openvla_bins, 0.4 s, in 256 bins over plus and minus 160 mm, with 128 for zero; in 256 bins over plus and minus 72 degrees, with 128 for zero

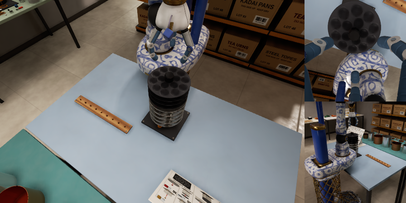R 57 -152 496, 3 58 82, -75 -53 40, 82, tips 0 -48 146, 43 24 147, -43 25 146. Base. Camera 1515, -3 -58 -82

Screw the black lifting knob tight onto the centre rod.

127 121 118 127 127 126 151 128 127 128 128 128 128 128 128 128 128 128 128
